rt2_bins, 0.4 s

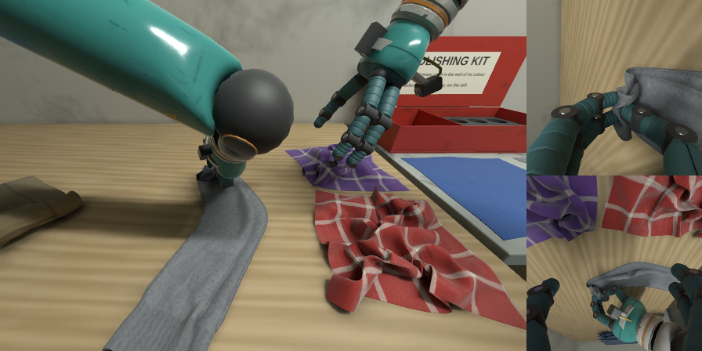R 484 -110 948, -1 48 -88, -100 0 1, 125, tips 0 -72 146, 12 71 146, -12 71 147. L 536 95 868, 71 37 -60, -53 -28 -80, 0, tips 0 14 144, 12 -2 146, -12 0 146. Base. Head 0 33. Camera 197 0 1055, 84 0 -54, 0 -100 0

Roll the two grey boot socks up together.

0 128 128 128 128 128 128 2 128 128 128 128 128 128 128 128 128 122 125 125 112 160 127 255 128 128 128 128 128 128 128 128 128 128 128 128 128 128
